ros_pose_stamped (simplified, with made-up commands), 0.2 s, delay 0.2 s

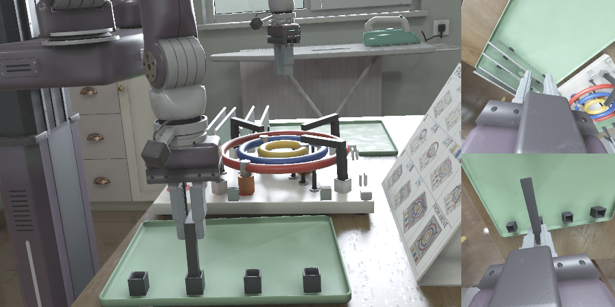R 275 -427 94, 1 0 -100, 100 3 1, 14. L 403 355 201, 0 0 -100, 48 -88 0, 28. Base. Camera 416 -1059 383, -12 95 -28, 99 10 -7
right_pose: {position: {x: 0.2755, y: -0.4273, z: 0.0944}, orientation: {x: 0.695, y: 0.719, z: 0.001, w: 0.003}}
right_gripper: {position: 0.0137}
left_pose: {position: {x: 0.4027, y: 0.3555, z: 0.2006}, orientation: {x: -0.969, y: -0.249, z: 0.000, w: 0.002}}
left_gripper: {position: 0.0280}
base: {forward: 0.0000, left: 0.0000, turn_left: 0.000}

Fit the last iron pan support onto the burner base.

right_pose: {position: {x: 0.2761, y: -0.4130, z: 0.1597}, orientation: {x: 0.710, y: 0.704, z: 0.000, w: 0.004}}
right_gripper: {position: 0.0000}
left_pose: {position: {x: 0.4026, y: 0.3555, z: 0.2008}, orientation: {x: -0.969, y: -0.249, z: 0.000, w: 0.001}}
